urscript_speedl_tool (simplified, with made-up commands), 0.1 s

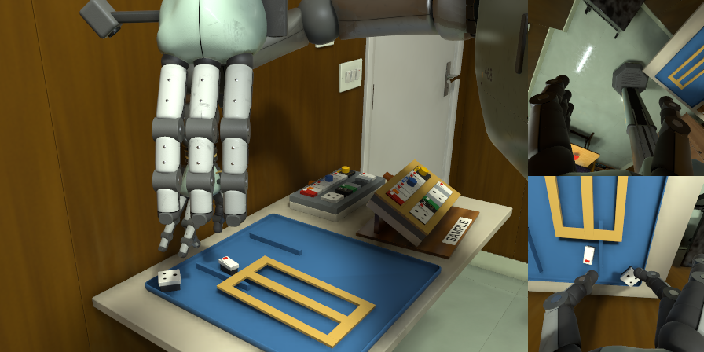R -122 469 937, 1 100 0, -51 0 -86, 53, tips 0 -36 145, 23 102 129, 0 34 147, -23 102 129. L -37 141 402, 0 100 0, 12 0 99, 126, tips 0 76 145, 23 -74 147, 0 -74 147, -23 -74 147. Base. Camera 598, -1 35 94, 100 2 0

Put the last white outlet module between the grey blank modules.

right: speedl(in_tool([-0.104, 0.079, 0.040, 0.01, 0.00, 1.30]), a=5)
right: rq_move(150)
right: set_thumb([0.000, 0.000, 0.000])
right: set_index([0.000, 0.000, 0.000])
right: set_middle([0.000, 0.000, 0.000])
right: set_ring([0.000, 0.000, 0.000])
left: speedl(in_tool([0.000, 0.000, 0.000, 0.00, 0.00, 0.00]), a=5)
left: rq_move(0)
left: set_thumb([0.000, 0.000, 0.000])
left: set_index([0.000, 0.000, 0.000])
left: set_middle([0.000, 0.000, 0.000])
left: set_ring([0.000, 0.000, 0.000])
set_base([0.000, 0.000, 0.00])
